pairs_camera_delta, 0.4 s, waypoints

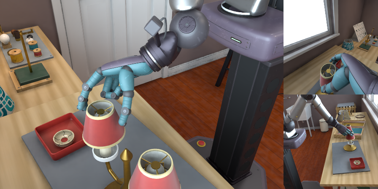R -79 34 567, -32 95 -2, -88 -29 38, 82, tips 15 -2 125, 24 95 126, 7 95 126, -9 41 65, -22 40 59. Base. Camera 608, 0 -80 -60

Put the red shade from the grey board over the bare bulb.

position x=+28 y=-78 z=+3 rotation rx=+0.7 ry=+0.6 rz=+0.0 grip=-1 thumb thumb_x=+0 thumb_y=+0 thumb_z=+0 index index_x=+0 index_y=+0 index_z=+0 middle middle_x=+0 middle_y=+0 middle_z=+0 ring ring_x=+0 ring_y=+0 ring_z=+0 little little_x=+0 little_y=-1 little_z=+1 | base forward=-1 left=+0 turn_left=+0.0
